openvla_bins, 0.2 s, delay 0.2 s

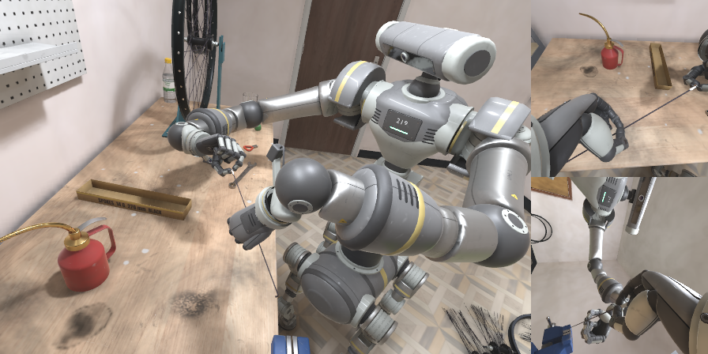R -70 -12 600, 32 78 -54, 81 -52 -27, 0, tips 15 31 91, 16 45 92, 5 37 58, -8 35 52, -18 33 47. L -27 92 534, 10 29 95, 91 -41 3, 0, tips 14 -33 91, 16 -43 92, 6 -37 57, -8 -34 51, -18 -34 47. Camera 1413, 13 -83 -54

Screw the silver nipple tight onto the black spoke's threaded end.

127 128 129 156 192 83 0 128 128 128 128 128 128 128 128 128 128 128 128 128 128 128 128 128 128 128 128 128 0 128 128 128 128 128 128 128 128 128 128 128 128 128 128 128
